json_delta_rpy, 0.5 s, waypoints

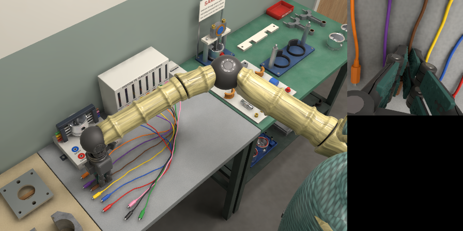R 772 254 17, 0 0 -100, -99 14 0, 6. Camera 131 654 1174, 41 -52 -75, -78 -63 0

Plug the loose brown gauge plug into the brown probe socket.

{"arm": {"position": {"x": 2.5, "y": -2.8, "z": 25.6}, "rotation": {"roll": 0.0, "pitch": -0.4, "yaw": 2.0}, "grip": 0.00}}
